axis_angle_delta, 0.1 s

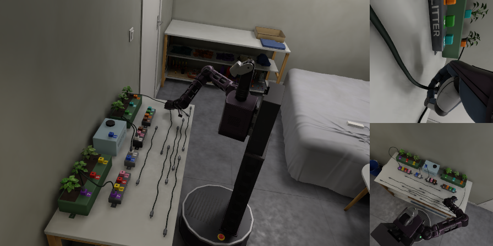R 540 -236 22, 19 -68 -71, 96 27 0, 0, tips 13 31 90, 16 44 92, 5 38 53, -9 36 47, -18 35 42. Base. Camera -76 1330 1075, 25 -79 -57, -92 -37 12

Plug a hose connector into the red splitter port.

position: 0.0 0.0 0.0; thumb: 0.1 -0.1 0.2; index: 0.0 0.0 0.0; middle: -0.1 0.0 0.2; ring: 0.0 0.0 0.2; little: 0.1 0.0 0.2
base: 0.0 0.0 0.0
